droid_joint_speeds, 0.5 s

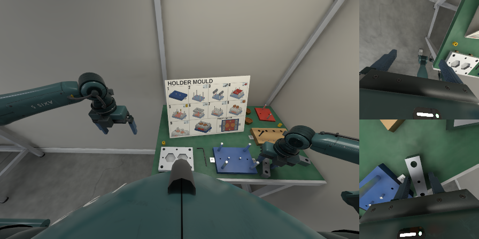R joints 55 81 -87 115 71 -65 61, 328 -383 24, -1 0 -100, -39 -92 0, 47. L joints 80 60 -85 117 -96 89 -123, 400 248 161, 0 0 -100, 0 -100 0, 110. Torso joints 429. Base. Camera 108 1 556, 67 1 -74, 1 -100 0

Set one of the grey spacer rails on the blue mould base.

[0.00, 0.01, 0.00, 0.00, 0.00, 0.01, -0.01, 1.00, 0.00, 0.00, 0.00, 0.00, 0.00, 0.00, 0.00, 0.00, 0.000, 0.000, 0.000, 0.000]
